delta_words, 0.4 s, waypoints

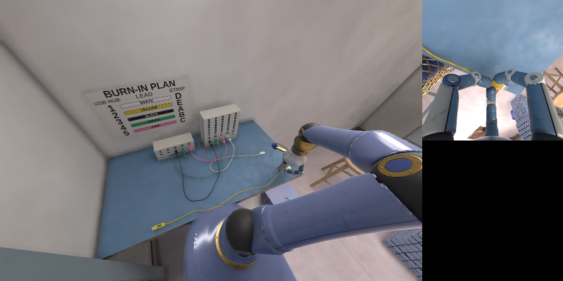R 361 598 366, 2 100 1, 93 -3 37, 10, tips 0 -10 130, 14 4 133, -14 5 133. Base. Camera 1419, 0 73 69, 100 0 0

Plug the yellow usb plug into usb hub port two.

R left 132 up 38 away 75 tipaway 2 ccw 25 tipright 3 close 10t500500500i491499496m509499496 B500500500
